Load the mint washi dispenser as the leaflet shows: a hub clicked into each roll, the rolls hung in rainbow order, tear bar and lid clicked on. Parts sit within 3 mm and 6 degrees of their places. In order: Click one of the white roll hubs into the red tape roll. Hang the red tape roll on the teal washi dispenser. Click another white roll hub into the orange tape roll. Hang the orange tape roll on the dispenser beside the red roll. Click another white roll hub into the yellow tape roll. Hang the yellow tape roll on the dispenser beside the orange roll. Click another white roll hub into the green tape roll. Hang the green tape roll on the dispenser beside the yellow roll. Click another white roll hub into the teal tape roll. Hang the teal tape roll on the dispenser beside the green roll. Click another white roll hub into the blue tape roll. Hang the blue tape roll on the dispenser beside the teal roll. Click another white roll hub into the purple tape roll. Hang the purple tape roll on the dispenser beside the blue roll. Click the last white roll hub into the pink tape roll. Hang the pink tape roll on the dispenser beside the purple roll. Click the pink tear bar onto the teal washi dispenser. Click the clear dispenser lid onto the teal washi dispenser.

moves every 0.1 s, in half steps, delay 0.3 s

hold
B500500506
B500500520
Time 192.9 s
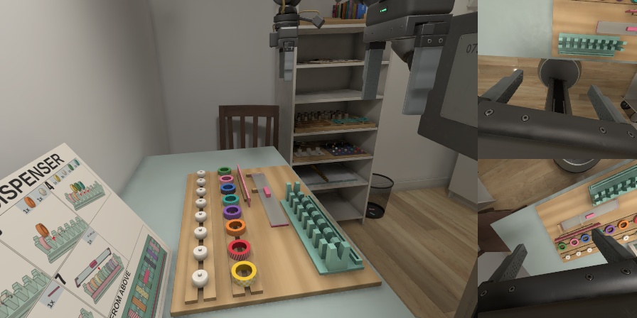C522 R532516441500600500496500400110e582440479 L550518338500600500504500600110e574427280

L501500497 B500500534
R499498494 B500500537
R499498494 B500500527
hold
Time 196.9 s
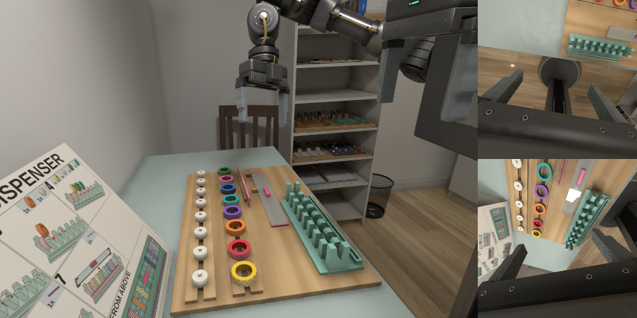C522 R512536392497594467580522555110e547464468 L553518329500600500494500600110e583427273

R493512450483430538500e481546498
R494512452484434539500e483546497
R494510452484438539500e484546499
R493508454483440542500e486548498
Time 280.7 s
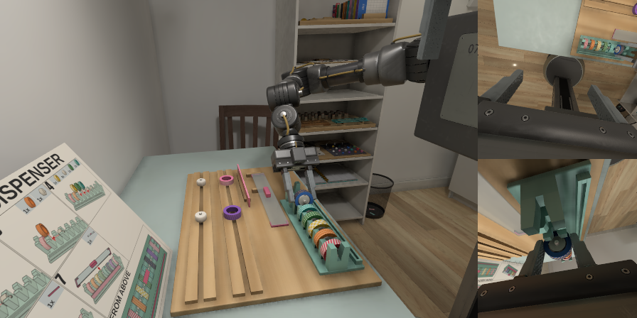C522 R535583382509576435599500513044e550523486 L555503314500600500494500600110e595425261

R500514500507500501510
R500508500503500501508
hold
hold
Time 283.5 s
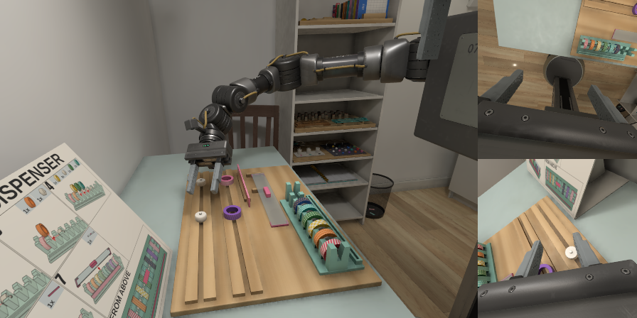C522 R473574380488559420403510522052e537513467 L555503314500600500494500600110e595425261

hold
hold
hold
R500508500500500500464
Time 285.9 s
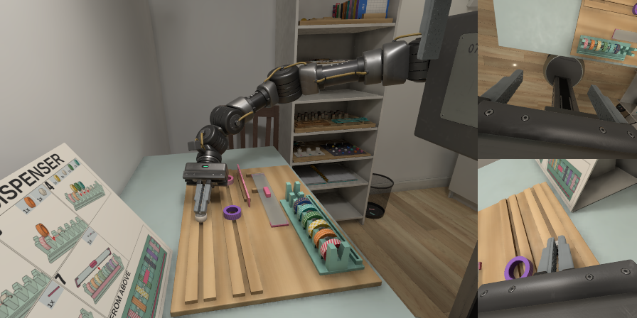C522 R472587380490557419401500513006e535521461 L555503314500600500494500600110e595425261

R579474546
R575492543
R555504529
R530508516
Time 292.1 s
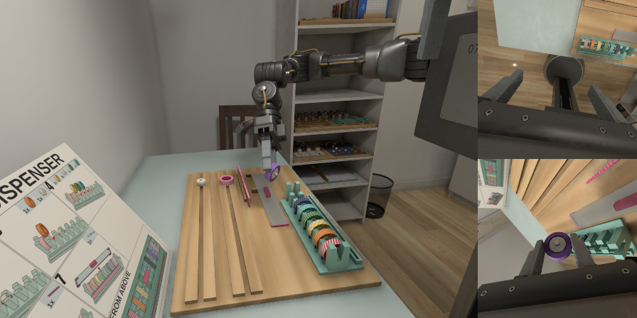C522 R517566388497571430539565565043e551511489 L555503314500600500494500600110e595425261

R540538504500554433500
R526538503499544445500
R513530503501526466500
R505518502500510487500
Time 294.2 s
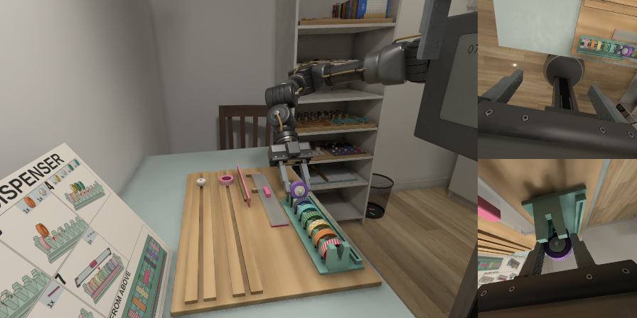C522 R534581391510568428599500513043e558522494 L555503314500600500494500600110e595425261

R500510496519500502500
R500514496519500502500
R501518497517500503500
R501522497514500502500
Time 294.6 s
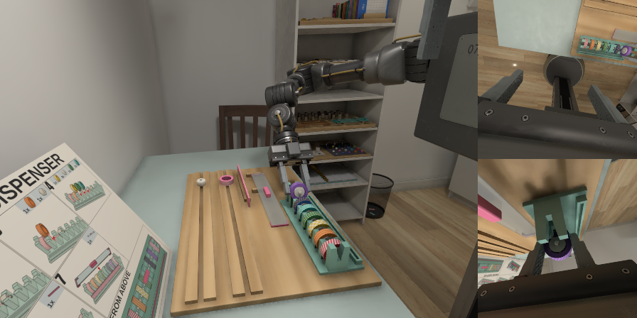C522 R534582390509572431599500513043e556521493 L556503314500600500494500600110e595425261

R502520499510500502500
R502514499507500501510
R499508498504500500509
R499502498
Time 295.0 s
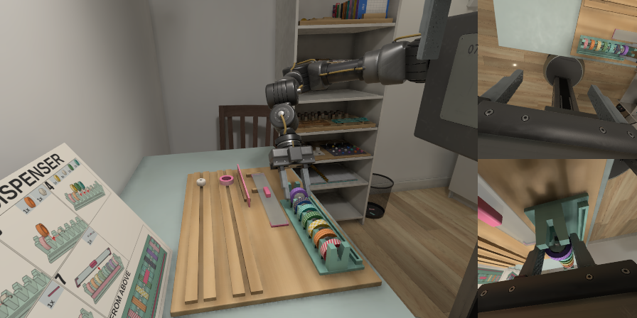C522 R534586390508580441599500513043e551520488 L555503314500600500494500600110e595425261

hold
R501496502
R499486503
R496472502499498503500e500478504
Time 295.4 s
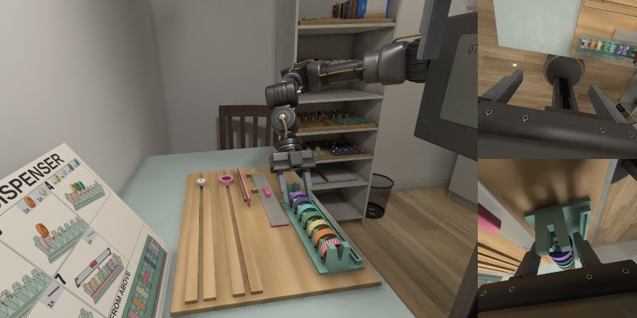C522 R534588390508582444599499513052e550520486 L555503314500600500494500600110e595425261

R486452507499488512500e498460505
R470436515501476524500
R451434527501458542500
R437440534500442558500
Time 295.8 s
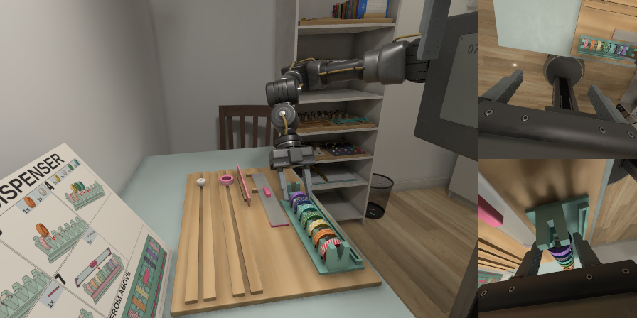C522 R533585390507582443599500514052e550518486 L555503314500600500494500600110e595425261

R424452540500434567500
R419464543501432569500
R417476544501432569500
R417482544499430570500e519490520
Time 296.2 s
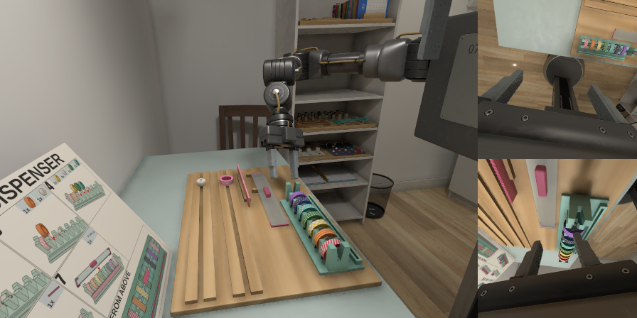C522 R523572395499583444587528541052e551508489 L556503314500600500494500600110e595425261

R418490546501432569500 Le503496501
R415494545499432570500
R418502546499430570500
R418504546499432570500
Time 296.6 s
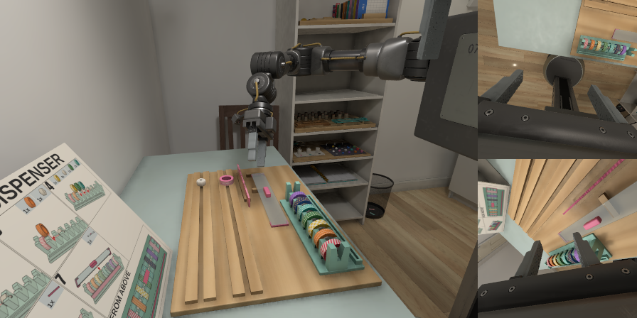C522 R506566404487579440532560573052e555505493 L555503314500600500494500600110e595425261

R420512545500432572500
R420516542500432572500e472500471
R424524540502432571500
R428530540501434569500
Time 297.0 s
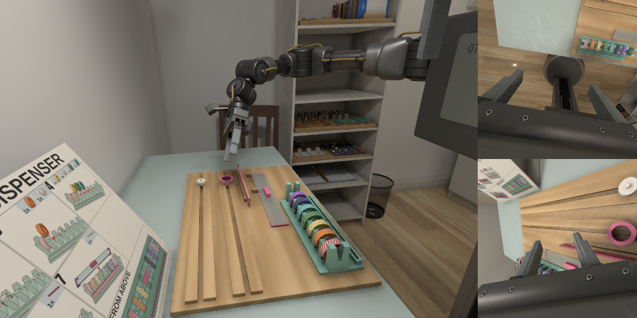C522 R490565413482571432470561573052e555506494 L556503314500600500494500600110e596425261

R444538535499442561500
R459540525500452549500
R476536514501470533500
R489524505501488515500
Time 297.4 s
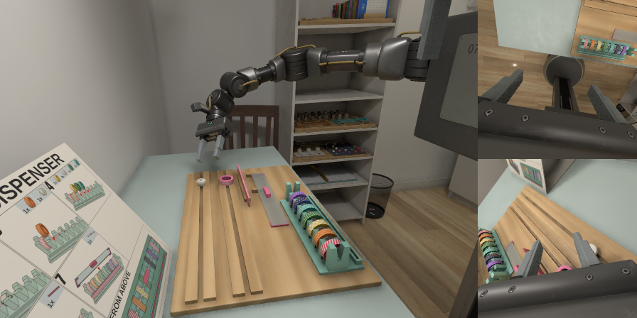C522 R471570423485561422410524536052e547507484 L556503314500600500494500600110e596425261

R499512503
R500504500500500500500
hold
hold
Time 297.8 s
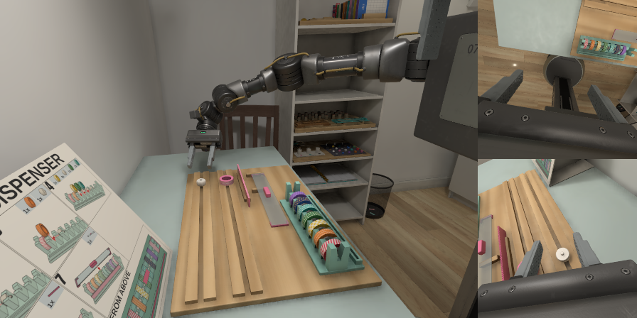C522 R465578427490557419401500513052e541513474 L555503314500600500494500600110e596425261

R500510500500500500464
R500522500
R500530500
R500530500
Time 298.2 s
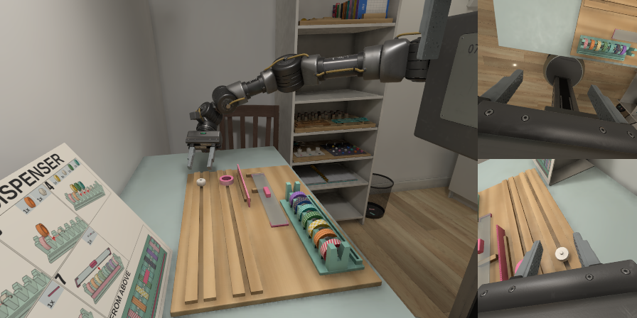C522 R465578427490557419401500513052e540514474 L555503314500600500494500600110e596425261

R500528500
R499520498
R500512500
R500506500
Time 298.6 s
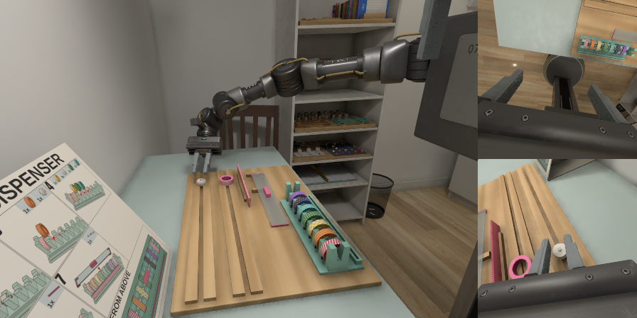C522 R465583427490557419401500512024e540518472 L555503314500600500494500600110e596425261

hold
hold
R500500500500502500484
hold
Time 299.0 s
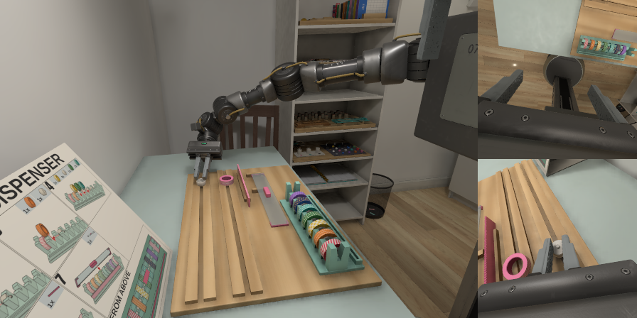C522 R465587427490557419401500512016e539521470 L555503314500600500494500600110e596425261

hold
hold
R503498501
R505486502
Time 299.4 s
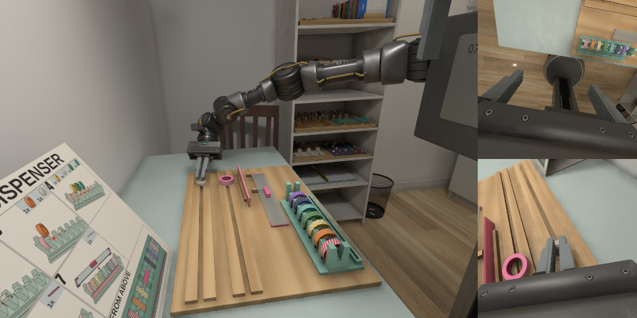C522 R465587427489557419401500513008e540520471 L555503314500600500494500600110e596425261

R512472505500498500500
R536460518500492500500
R564460533500486500500
R575472538500474500500
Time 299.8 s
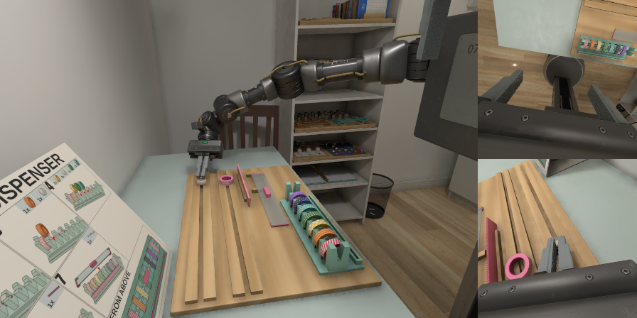C522 R466585427489557419401500513006e540519472 L555503314500600500494500600110e596425261

R572492538499466498500
R553504525499470498500
R531508513500478500500
R514504506
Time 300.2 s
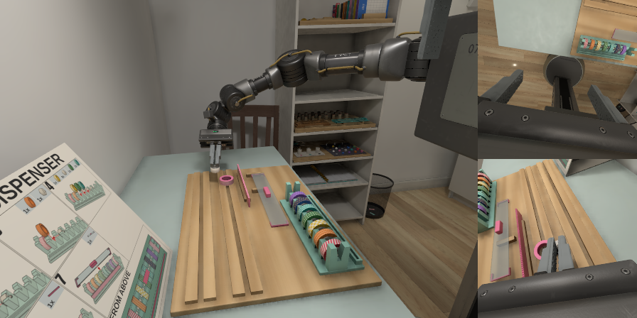C522 R479579434500558418400499500006e546511482 L556503314500600500494500600110e596425261

hold
hold
hold
R503502483
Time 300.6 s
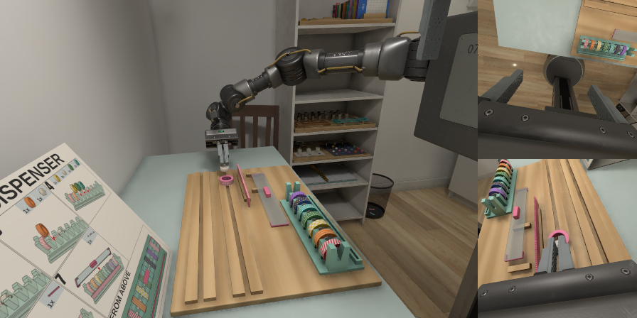C522 R484580437510557419401500487006e545509482 L555503314500600500494500600110e596425261

R506502468
R504502464
R504504469
R504510480
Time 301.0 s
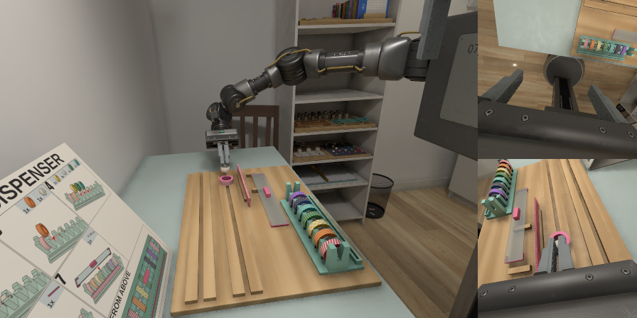C522 R485580435511557419401500487006e545509482 L555503314500600500494500600110e596425261

R501514493
R501518497
R500520500
R500524500
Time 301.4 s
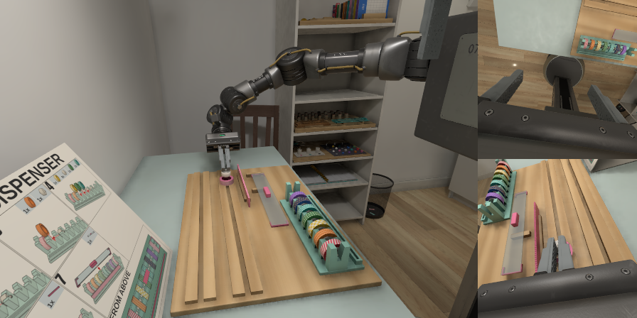C522 R486581430511558419401500487006e545509481 L556503314500600500494500600110e596425261

R500526500
R502524499
R500522500
hold
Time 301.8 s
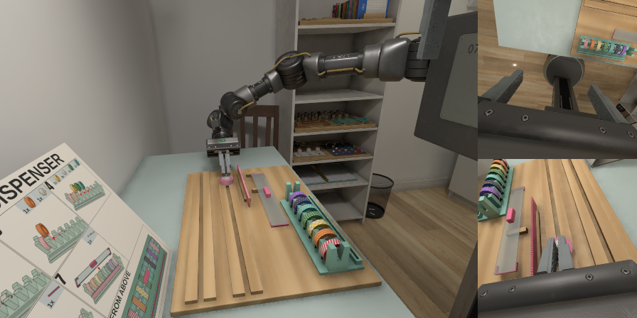C522 R486586429511557419401500487006e544512480 L555503314500600500494500600110e596425261

hold
hold
R502508499504500498500
R502498499504500498540
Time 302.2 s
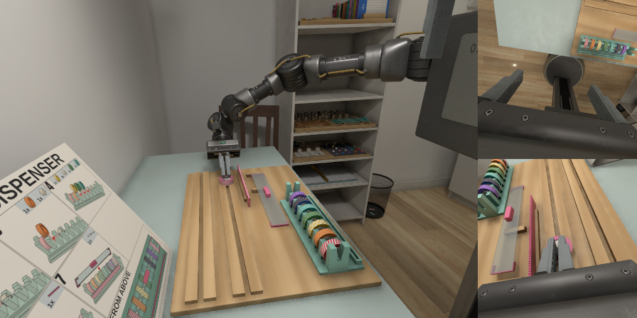C522 R486587429510556418401499487006e544514479 L556503314500600500494500600110e596425261

R502496499502500499540
R500496500502500499540
R500494500502500499540
R502496499500500500529
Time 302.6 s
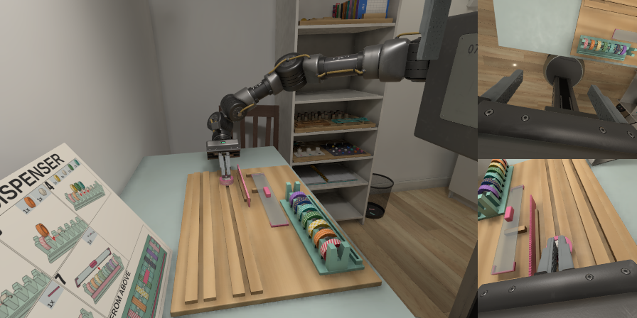C522 R486587429511557419401500487006e544513480 L555503314500600500494500600110e596425261

R500500500
hold
hold
R502502499
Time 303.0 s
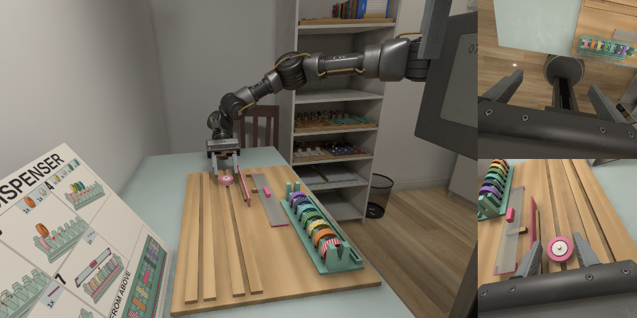C522 R486586429511557419401500487053e544513480 L556503314500600500494500600110e596425261

R502514499
R500526500
R499522498
R500510500500500500477
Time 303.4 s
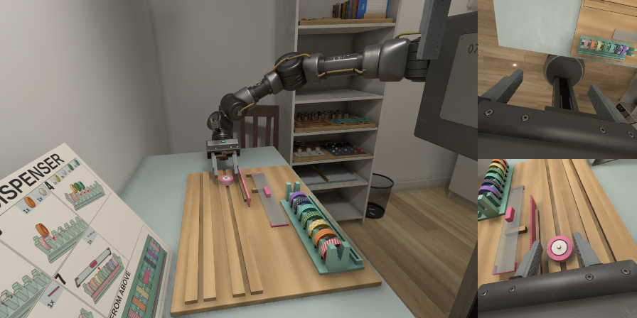C522 R486587429511557419401500487053e544513480 L556503314500600500494500600110e596425261

R500500500
hold
hold
hold
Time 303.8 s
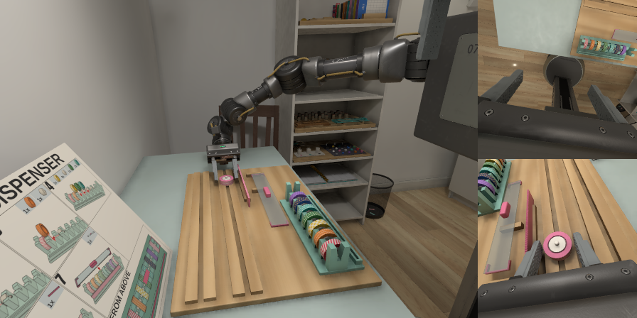C522 R486591429511557419401500487053e544516479 L555503314500600500494500600110e596425261

hold
R500498500
R500490500
R502480499502502499500
R507462496502510490500
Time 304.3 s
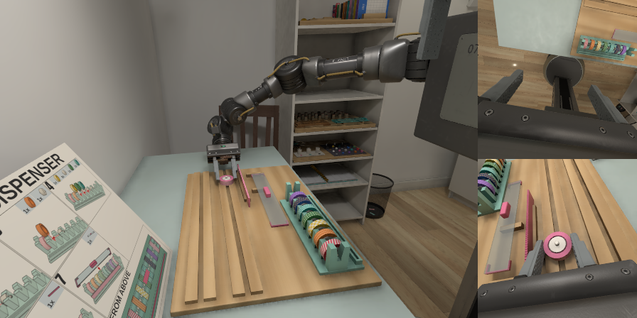C522 R486590429511557419401500487044e544516479 L555503314500600500494500600110e596425261

R512446492502522477500
R517440485504540460500
R527442478506554445500
R534448474509562437500
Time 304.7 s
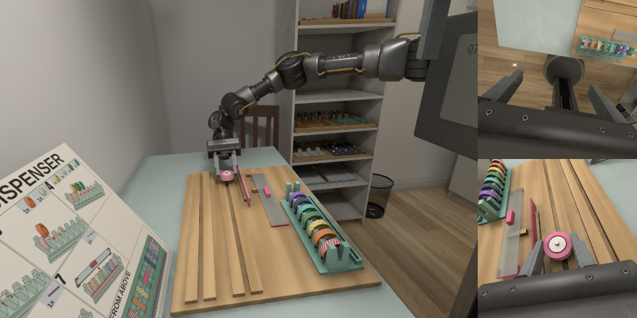C522 R486584429509557419400505493044e545512481 L555503314500600500494500600110e596425261

R539452471508564436500
R545460469508564436500
R547468465508564436500
R549474464508564436500
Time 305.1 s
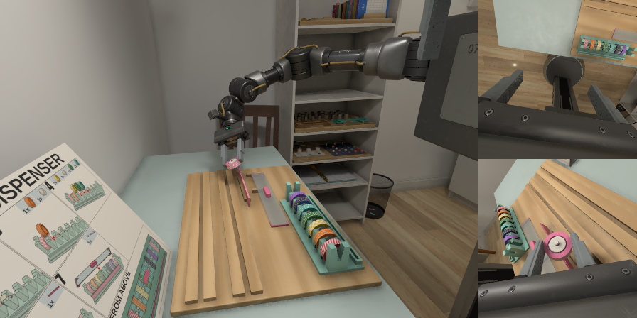C522 R492573424500560420416543533044e554506492 L556503314500600500494500600110e596425261

R551478463507566434500
R553484462507566434500
R555490463508564436500
R559494461508564436500
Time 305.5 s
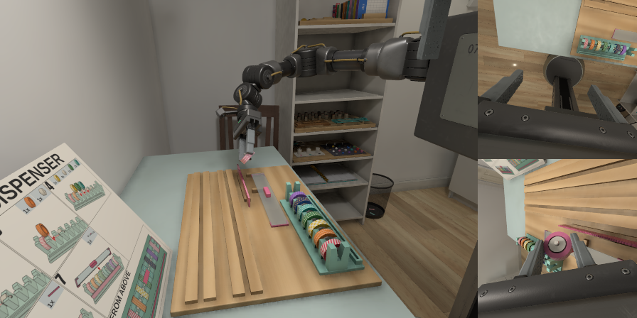C522 R503566416493567426469569566044e562506500 L555503314500600500494500600110e596425261

R558498460509564433500
R558504460509566433500
R559508461509566433500e474490479
R559518461507566434500
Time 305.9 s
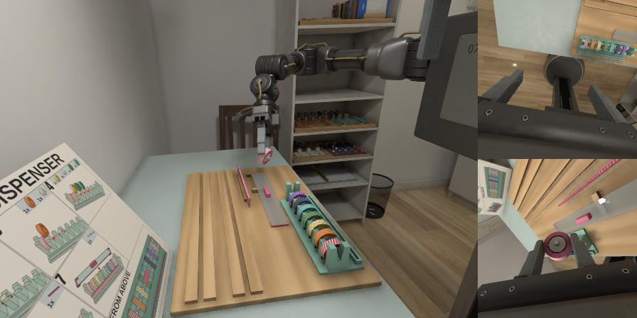C522 R515564408493575434535563569044e563505500 L556503314500600500494500600110e596425261

R555526466508564436500
R543534474507556443500
R527534482506546454500
R515530490504528471500
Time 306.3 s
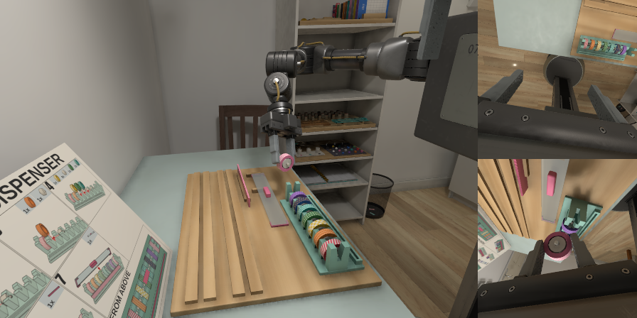C522 R527567400501581441587529540044e557504496 L556503314500600500494500600110e596425261

R507520496501512488500
R503510501500504496500
hold
hold
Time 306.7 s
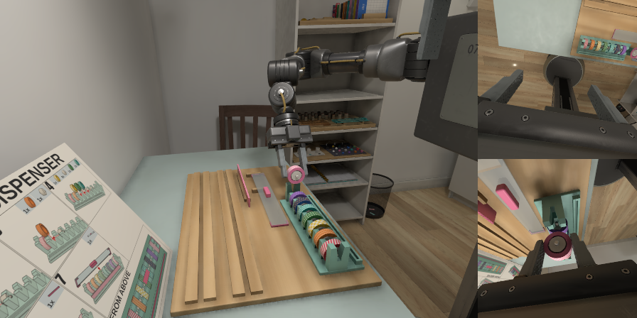C522 R533574397508582443599501514044e553508492 L555503314500600500494500600110e596425261

hold
R500508500
R500518500
R499520503
R499516503501500502500
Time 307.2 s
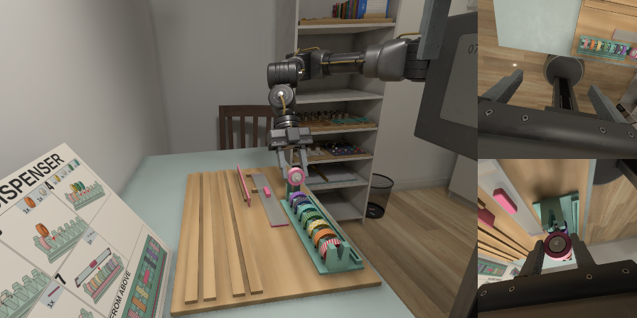C522 R533575397508582443599500513044e553509492 L555503314500600500494500600110e596425261

R500510504
R502508504
R501512502
R500514500
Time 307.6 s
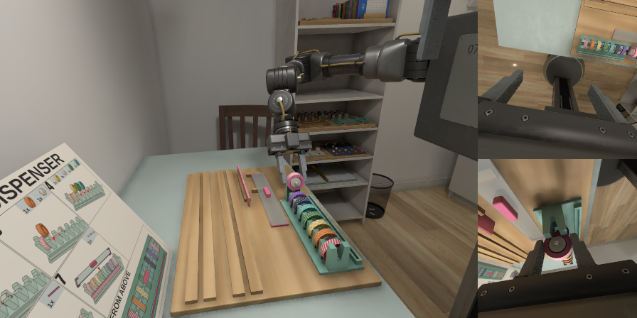C522 R533579397508582443599500513044e554511492 L555503314500600500494500600110e596425261

R500510500
hold
hold
hold
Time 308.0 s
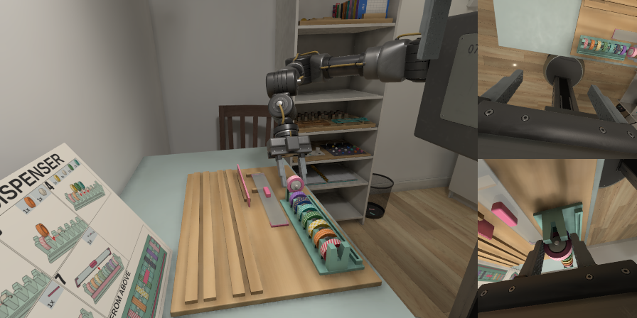C522 R533581398508582443599500513044e554513492 L555503314500600500494500600110e596425261

R500508500
R499518498
R501526497e498510496
R501528497e498510496
R500522500e499508498
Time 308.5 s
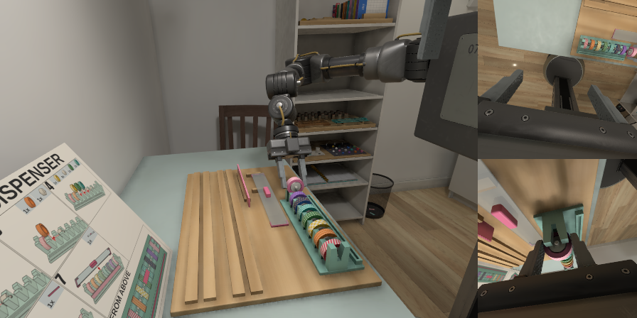C522 R533582398507582444599500513044e554513492 L556503314500600500494500600110e596425261

R500516500500500500510
R500506500500500500508
hold
hold
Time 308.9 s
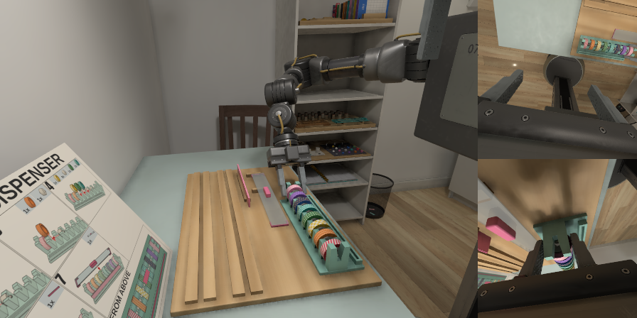C522 R533588397508582444599500513044e553516491 L555503314500600500494500600110e596425261

R500498500
R500490500
R500478500499498503500
R496458502498490510500
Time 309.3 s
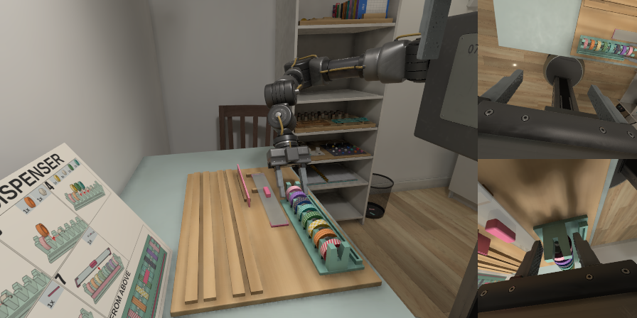C522 R533588397508582444599500513052e553516491 L555503314500600500494500600110e596425261

R495440503498476519500
R489430505496456536500
R481426507494440550500
R477426512492432555500
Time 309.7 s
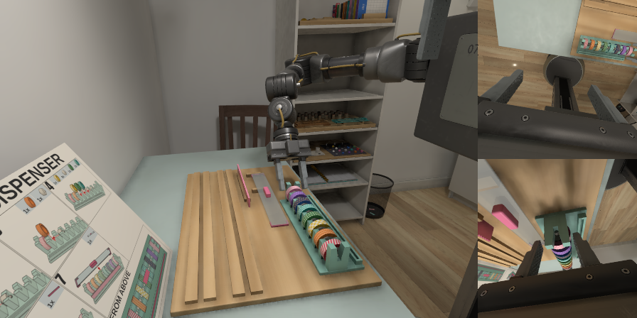C522 R532582398506582443598505519052e554514492 L555503314500600500494500600110e596425261

R470428517493430557488
R462436523494428559500e515462513
R456444529492428560500e518466513
R450458534491430558500
